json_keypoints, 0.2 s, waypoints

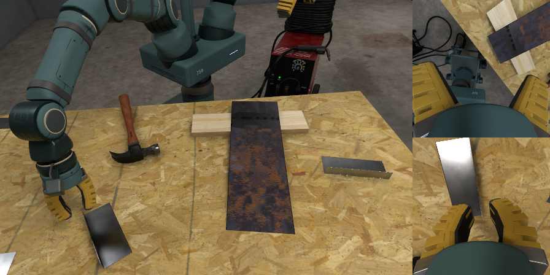R 451 -768 75, 23 -14 -96, -24 -97 9, 25. L 544 -102 308, 0 0 -100, 0 -100 0, 87. Camera 894 -806 550, -53 52 -67, 73 68 -6
{"right": {"points": [423.3, -750.6, 190.7, 456.1, -746.0, 73.2, 445.1, -789.6, 77.1]}, "left": {"points": [543.8, -101.8, 428.2, 543.9, -155.3, 308.2, 543.8, -48.4, 308.2]}}

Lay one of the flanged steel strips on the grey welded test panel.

{"right": {"points": [431.6, -752.1, 172.8, 464.3, -748.2, 55.3, 453.6, -790.4, 59.0]}, "left": {"points": [543.8, -101.8, 428.1, 543.9, -155.4, 308.2, 543.9, -48.4, 308.1]}}
